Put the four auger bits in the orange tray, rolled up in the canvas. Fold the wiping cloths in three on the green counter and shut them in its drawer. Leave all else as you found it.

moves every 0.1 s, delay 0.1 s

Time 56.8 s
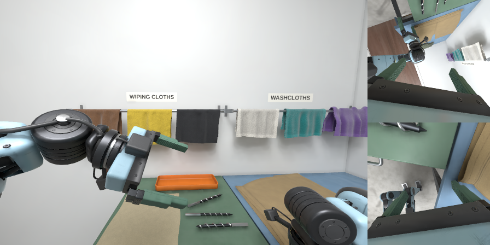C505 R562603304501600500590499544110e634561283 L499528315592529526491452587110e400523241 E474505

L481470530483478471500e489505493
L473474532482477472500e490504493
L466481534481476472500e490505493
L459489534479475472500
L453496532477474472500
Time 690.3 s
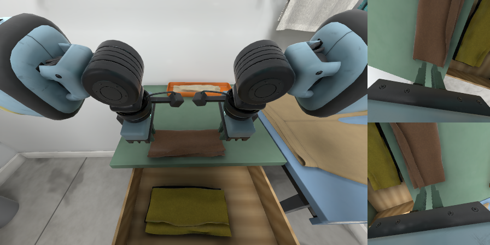C545 R530574312500597523500477597014e602513280 L475574309500597523500523403014e399517283 E500545

R493506519492500500500 L508507520492500500500
R493506519492500500500 L508507520492500500500e513506508
R494507518492500500500 L507506520493500499500e513505507
R494507519493500500500 L507506520493500499500e513506507
R494507521494500500500 L506507521494500500500
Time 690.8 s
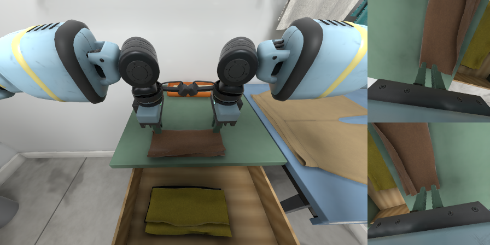C545 R526577322500600508500492600014e595518286 L479577320500600509501509400014e407521287 E500545

R494507522496500500500 L506507522496500500500
R494507522497500500500 L506507523497500500500
R494507522497500500500e483504507 L505507522498500500500
R495507519497500500500 L504507519498500500500
R496507514498500500500 L503507514498500500500
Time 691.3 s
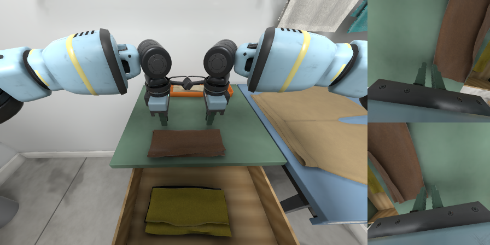C545 R524581334500600501500499600014e586522290 L481581331500600502501502400014e415525291 E500545

R498509508 L502509508498500500500
R499509505 L501509505
R499509503 L500510503
R499509502 L500510502
R500510501 L500510501
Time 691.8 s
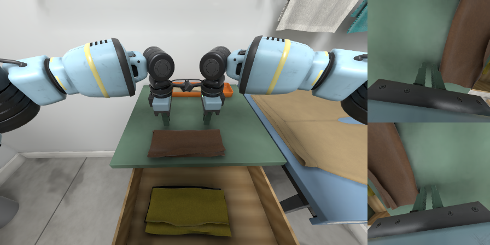C545 R523586337500600500500500600014e583524291 L482586334500600500501500400014e417528292 E500545

R500510501 L501510501
R500507500
L500502500
R500500500
hold
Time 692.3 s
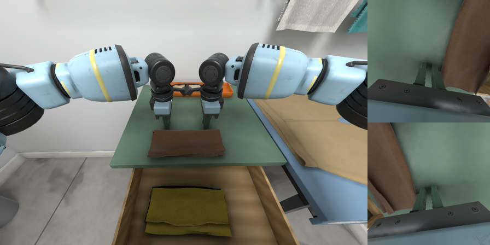C545 R523589337500600500500500600014e583527292 L482589334500600500501500400014e417530292 E500545

R500500500 L500500499
R500500496 L500501496
R500499492 L500501492
R500499490 L499500490
R500499490 L499500489e495494498
R500500489499500501500 L500500489e495496498
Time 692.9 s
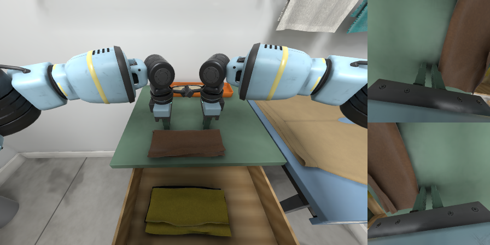C545 R523589334500600500500500600014e585526291 L482589331500600500501500400014e416530292 E500545

R500500489 L500500489e497497499
R500500490 L500500490e496500499
R500500490 L500501490e496500499
R500499491 L500500490
R500500491e502495498 L500500490
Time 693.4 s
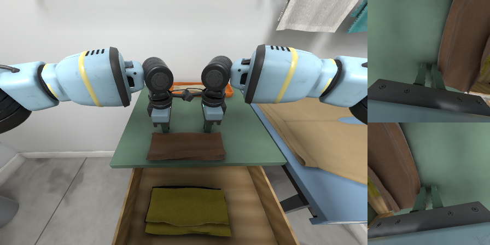C545 R523589328499600500500500600014e588525290 L482589326500600500501500400014e413528291 E500545

R500500490 L500500490
R500500490 L500500490
R501500490 L500500490
R501500491 L500500491
R500500491 L500500491
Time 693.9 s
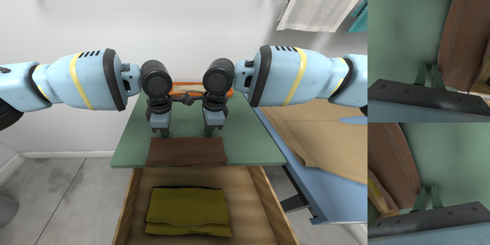C545 R523589323499600499500501600014e590524289 L482589320500600500501500400014e411528290 E500545

R500500491 L500500490
R500500491 L499500490
R500500491 L500500491
R500500494 L500500495
hold
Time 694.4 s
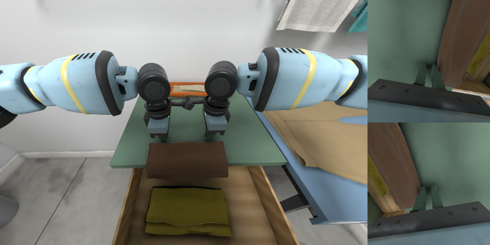C545 R523589318499600499500501600014e592524289 L482589315500600501501501400014e409528289 E500545

hold
hold
hold
hold
hold
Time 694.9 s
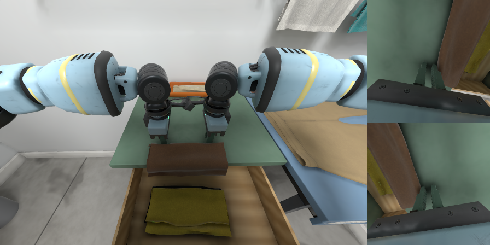C545 R523589318499600499500501600014e592524288 L482589315500600500501500400014e409528289 E500545

hold
hold
hold
hold
hold
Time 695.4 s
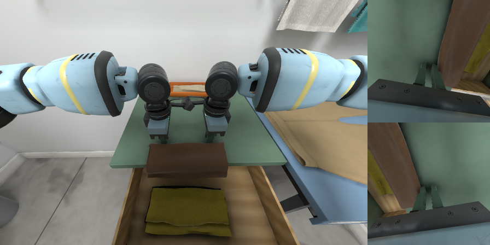C545 R523589318499600499500501600014e592524288 L482589315500600500501500400014e409528289 E500545

hold
hold
hold
hold
hold
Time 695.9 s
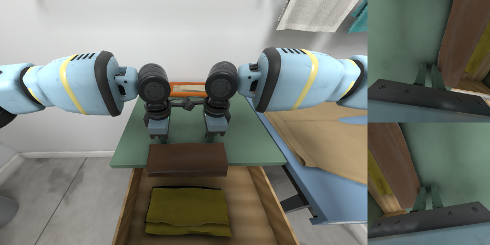C545 R523589318499600499500501600014e592524288 L482589315500600500501500400014e409528289 E500545

hold
hold
hold
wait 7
R501496502501500499500 L500495502500501500500
R501492504 L500491503
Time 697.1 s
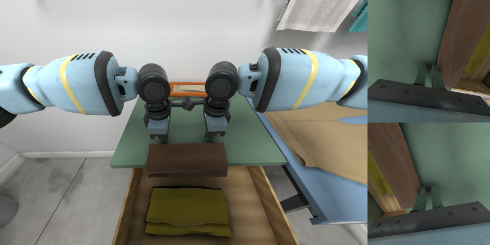C545 R523588318500600500500500600014e592523288 L482589315500600500500500400014e409527289 E500545

R501490504 L499489503
R501490502501500500500 L499489501
R501489500504500500500 L498489500502500500500
R502489497506500500500 L496489498506500500500e493489495
R502489495507500500500 L494488496508500500500e490486493
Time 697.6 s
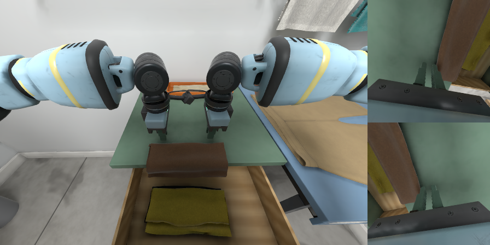C545 R524583319500600505500495600014e593520287 L481583315500600504500504400014e408524288 E500545

R501489494508500500500e507487493 L492488494508500500500
R501488492508500500500 L491489492508500500500
R502489491507500500500 L491489492507500500500
R501493494505500500500 L494493494504500500500
hold
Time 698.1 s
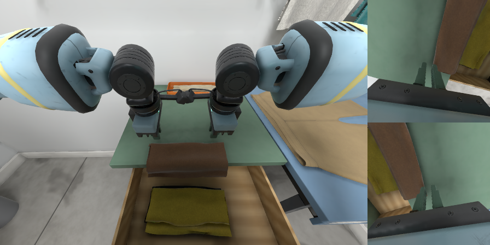C545 R524577315500599517500483599014e596515284 L477577312500599517500517401014e402519285 E500545

R500500500
hold
B499500500
B490499500
B475497500
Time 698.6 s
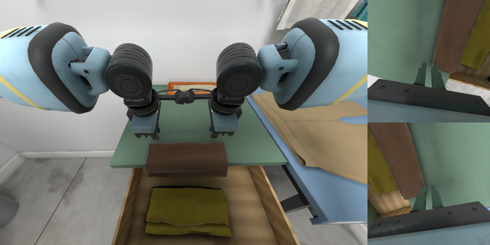C545 R524577315500598518500482598014e596514283 L476577312500599516500516401014e402519283 E500545

B462496500
L501497496 B456496500
B462496500
B476498500
hold
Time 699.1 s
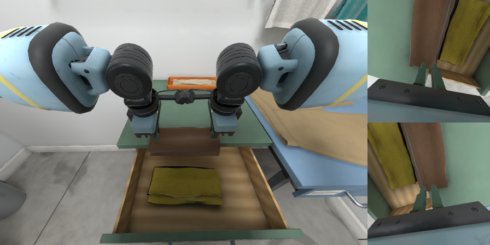C545 R524576315500598518500482598014e596515286 L477577312500599517500517401014e402519287 E500545

hold
hold
hold
hold
hold
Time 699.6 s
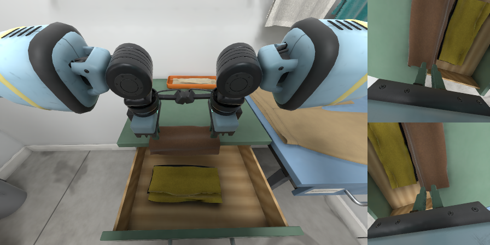C545 R524577315500598518500482598014e596515284 L477577312500599517500517401014e402519284 E500545

hold
R501500498505500500505 L499500498505499500505
R502500496511501500510 L497500495511498500510
R503500495513501500500 L496500493513498500500
R503500495513501500506 L496501494513498500505
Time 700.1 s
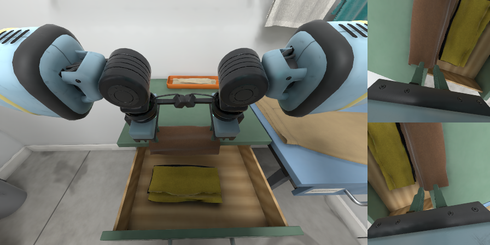C545 R525577313501595530500470595024e598513283 L475577310500596529502529404024e400518283 E500545

R502501496513501500500 L497501496513498500500
R502502496513501500505 L498501496513498501506
R501501496512502500500 L499501495513498501500
R501501496512502500506 L499502495513498500506
R501503497513502500500e493495501 L499503496513498501500e508496503
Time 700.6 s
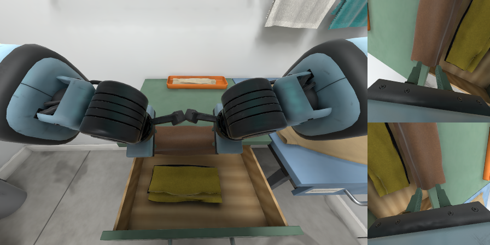C545 R526577311502586551503449586041e598512282 L474578308497586551505552414041e400516283 E500545

R500504497514502499506 L500504497513497502506e514495505
R500505497514502499500 L500505497514497501500
R500506497514502499507 L500507496514497501507
R499507497514502500500 L500509496513497501500
R499509496514502500506 L500509497513497502506
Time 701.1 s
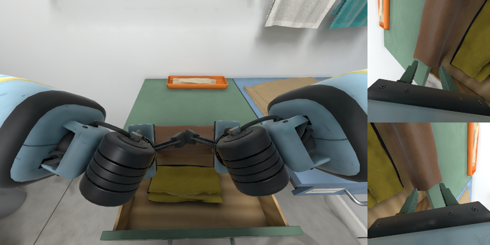C545 R526580309506570571505428570054e591512285 L474581306492570571507572431054e409516286 E500545

R500509497514502499500 L500509497514497502500
R500509497513502499504 L500509498514497501504
R500509497512501499500 L500510498512499501500e524505508
R500510497510500500504 L500510497509500501504e524502505
R500510498509500500500 L500510497508500501500e522505505
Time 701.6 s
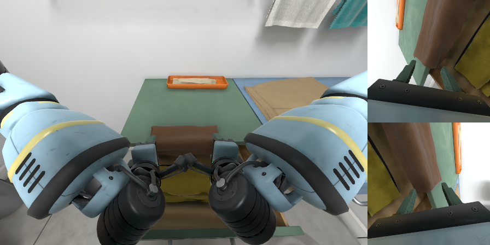C545 R526585308508553585505415553068e581517290 L474585305489553584507585448068e420520290 E500545

R500511498508500499504 L500511498508500501504
R499512498508499499500 L500512498509501501500
R499512498509499500504 L500513498509501501504
R500512498509500500500 L500513498508500501500e530505502
R500512498508500499500e479516504 L500513498507500501500e540494500
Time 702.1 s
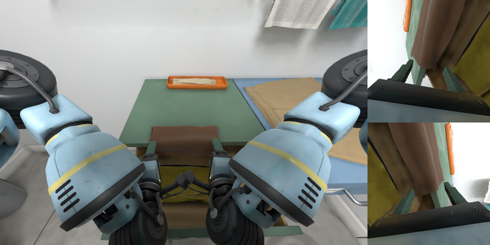C545 R526591307508538592504408538076e572525294 L474592303489538592505592462076e430527294 E500545

R500508498 L500507499505500501500e530492498
hold
R500500500500500500500
L500501500
hold
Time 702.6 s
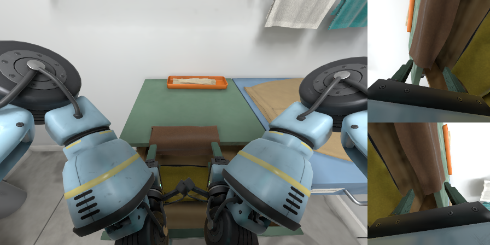C545 R526594306508533594503405533076e566530295 L474594303488533594504595468076e442524293 E500545

hold
R499500501500500500504 L501500501500500500503
R499500504 L501500503500501500500
R500501505 L502500505
R500501505500499500500 L502499506500501501500
R499501505 L502499505
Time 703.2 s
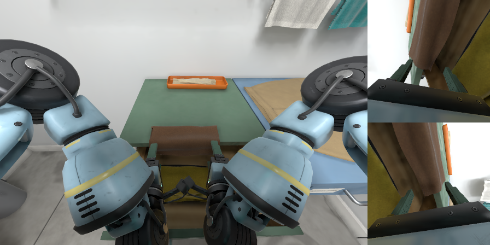C545 R526594308508533594503405533080e567529295 L475594304489533594504595468079e441524293 E500545

R499500506500500500504 L502500505500501500503
R500501506500500500500 L502500505
R500501506 L501500506500501500500
R500500505500499500500 L501500506
R499500505 L501500505500501500500
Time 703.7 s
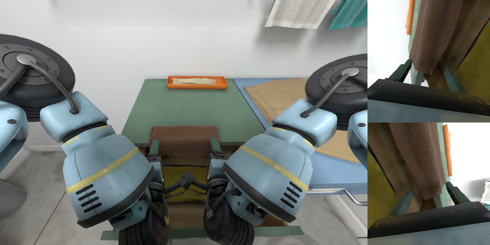C545 R525594311507532594502405532084e568528295 L476594308490533594503595468082e440522293 E500545

R500500506 L501500505500501500500
R500500506 L501500505500501500500
R500500506 L500500505500501500500
R499500506500499500500 L500500505
R500500506e501495499 L500500505500501500500
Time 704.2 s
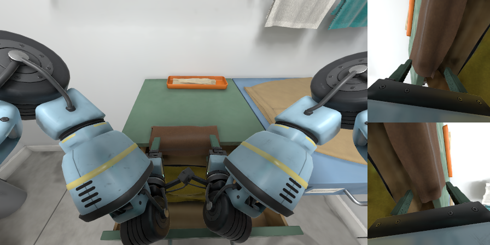C545 R525594314506533594502405533084e570527294 L476594310492533594502595468082e439521292 E500545

R500500505e499495499 L500500504
R500500505 L500500504
R500500506500499500500 L500500505500501500500
R500500506 L500500505
R500500506 L500500504
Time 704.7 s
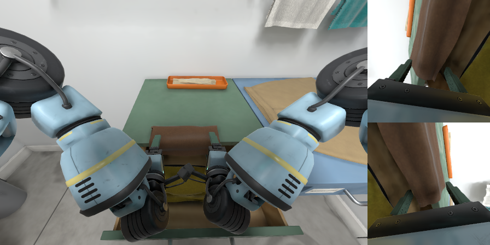C545 R525594317505532594502405532084e571525294 L476594313493533594502595468082e437520292 E500545

R500500506 L500500504
R500500506 L500500505500501500500
R500500506 L500500505e499495499
R500500505500499500500 L500500504
R500500505500499500503 L500500504500501500503
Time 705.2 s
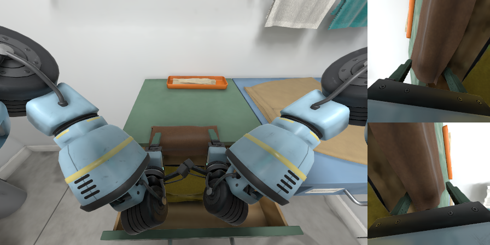C545 R525594320505532594502405532084e572524294 L476594315494533594502595468082e437519292 E500545

R500500506500499500500 L500500505
R499500506 L500500505500501500500
R500500505500499500494 L500500504500502500494
R500499503 L500499502
R500498501500500500493 L500498500500500500495
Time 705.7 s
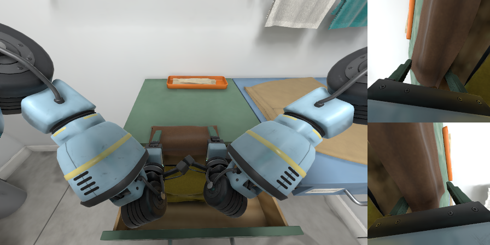C545 R525594323503532595501405532081e573523293 L476594318497533595501595467079e435517291 E500545

R500497500 L500496499
R500496499500500500496 L500495498500500500494
R500497498 L500495498
R500498496500500500496 L500495499500500500494
R500499495 L501496499
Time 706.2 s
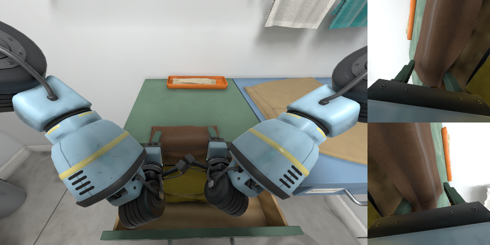C545 R525593323503532595501405532068e574522293 L476592317497533594501595467062e434515291 E500545

R500499495500500500497e497498500 L500496498500500500497
R500499495e497499500 L500497497
R500499495500500500497e497498500 L500498496500500500497
R500499495e498499500 L500499495
R500499496500500500496 L500499495500500500496
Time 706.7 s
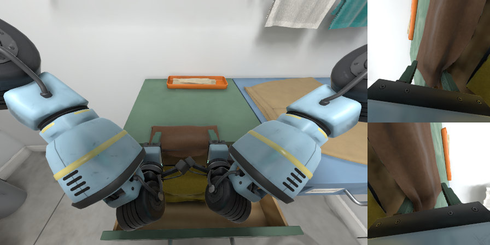C545 R525592320503533594501405533062e572521293 L476590315497533594501595467056e435515291 E500545

R500498495 L500499495
R500498495 L500499495
R500497495500500500496 L500499495500500500496
R500497495 L500499496
R500497495500500500495 L500498497500500500496e503497499
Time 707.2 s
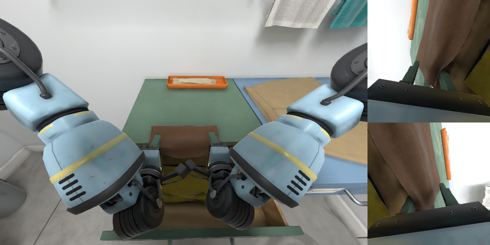C545 R525591317503533594501405533054e572521293 L476589313497533594501595467048e435515291 E500545

R500497496 L500498498
R500496496500500500495 L500498498500500500496
R500496497 L500498499
R500496498500500500494 L500497500500500500496
R500496499 L500497500
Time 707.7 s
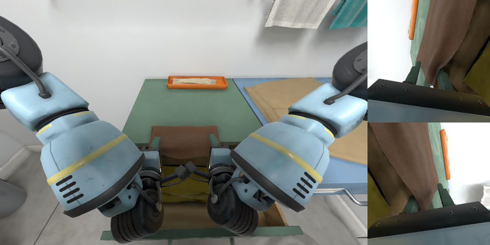C545 R525589315503533594501405533038e572520293 L476589312497533594501595467036e436514290 E500545

R500496500500500500494 L500497501500500500496
R501496501 L500497502
R501496500 L500497502
R500498500
hold
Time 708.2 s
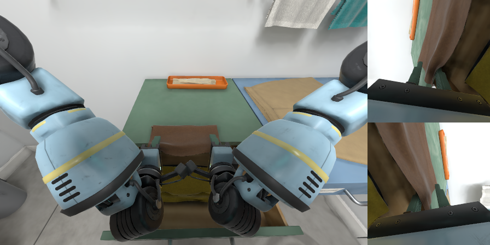C545 R525587315503533594501406533032e573519292 L476587313497533594501595467032e435512290 E500545

hold
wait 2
R500501499500500500491 L500501500500500500491
R500501499500500500482 L499502500500500500482
R500501499 L499503499
R500502499500500499494 L500503499500500500494
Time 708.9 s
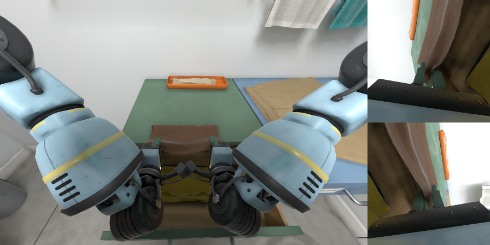C545 R525587315503533594501406533014e573519292 L476587313497533594501595467014e435513290 E500545

R500502499 L500502499
R500502499501500500495 L500501499500500500495
L500501499500500500495
R500501499 L500502499
R500501499
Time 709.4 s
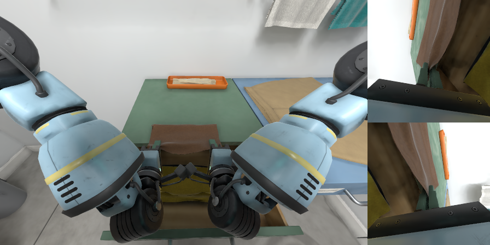C545 R525588315503532595501405532003e572521293 L476589312497533594501595467007e435514291 E500545

hold
hold
hold
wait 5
R500495502495500500500 L500495501496500500500
R500490503491500500500 L500489501492500500500
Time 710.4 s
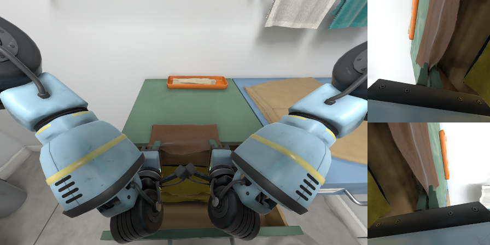C545 R525588314503533594501406533003e572521293 L476589312497533594501594467007e435514290 E500545

R500487503490500500500e518477490 L501486501490500499500e474484491
R500488502489500500500e518479489 L501487501490500499500e469492493
R499487502489500500500e523488490 L500487502490500500500e467499494
R499487502489500501500e527498492 L500487502490500500500e468502494
R500487502489500501500e527502492 L500487502489500499500e469503494
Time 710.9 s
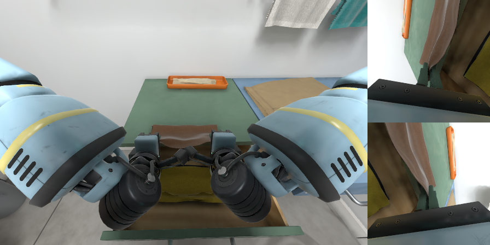C545 R525581316503551586501414551003e582511288 L476581312497550587502587450007e422508287 E500545

R501487502488500500500e525503492 L500487501488500499500e471504494
R501487502488500500500 L500487501488500500500e476505494
R501488501488500500500 L500487501488500500500e478507495
R500487501487500500500e513498493 L499486501488500499500
R500487500488500500500e513505496 L499487501489500499500
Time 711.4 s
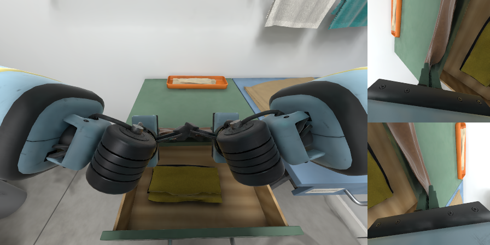C545 R525574316502570571502429570003e595511283 L476574313497570571503572430003e405511283 E500545

R500493500493500500500e508505499 L500492501493500500500
R500498500 L501498500
hold
hold
hold
hold
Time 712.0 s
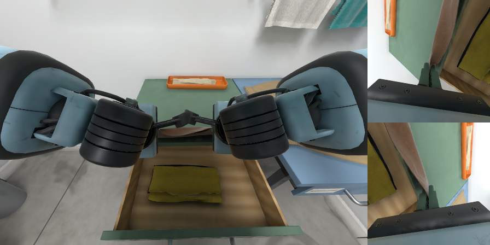C545 R525572316502574567502433574003e597512283 L476572313497574567503567426003e404509282 E500545

R501492498495500500500 L500492498495500500500e494503499
R501485496491500500500 L500484496491500500500e490507499
R500484494489500500500 L499484495490500499500
R499490493489500500500e504501499 L499491493490501500500
R500495491491500501500e503507501 L500495491491501500500
